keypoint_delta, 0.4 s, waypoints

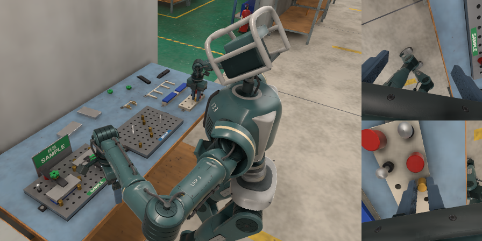R 130 905 1438, 1 100 0, 86 -1 -51, 18. L -187 746 629, 0 100 0, -46 0 89, 110. Base. Camera 941, 3 60 80, 100 -5 0

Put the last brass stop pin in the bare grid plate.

R501498500516500490484500509 L500500500500501500500501500 B500500500
